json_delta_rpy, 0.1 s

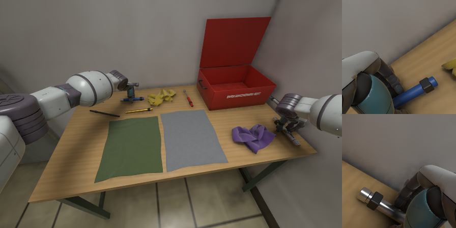R 535 -760 823, 1 -8 -100, -9 -99 8, 40, tips 22 28 153, 30 88 155, 5 88 155. L 1007 103 820, 0 0 -100, -100 8 0, 33, tips 22 -31 153, 30 -85 154, 6 -86 154. Base. Head -12 45. Camera 205 -17 1421, 69 -15 -71, -21 -98 0

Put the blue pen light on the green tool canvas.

{"right": {"position": {"x": 0.0, "y": 0.2, "z": 0.5}, "grip": 0.24, "index": {"index_x": 0.0, "index_y": -1.6, "index_z": 0.0}, "middle": {"middle_x": 0.0, "middle_y": -1.3, "middle_z": 0.0}}, "left": {"position": {"x": 0.1, "y": -0.3, "z": 0.8}, "grip": 0.01, "thumb": {"thumb_x": 0.6, "thumb_y": -7.3, "thumb_z": -2.9}, "index": {"index_x": 0.1, "index_y": 5.6, "index_z": -1.5}, "middle": {"middle_x": 0.0, "middle_y": 3.2, "middle_z": -1.0}}}
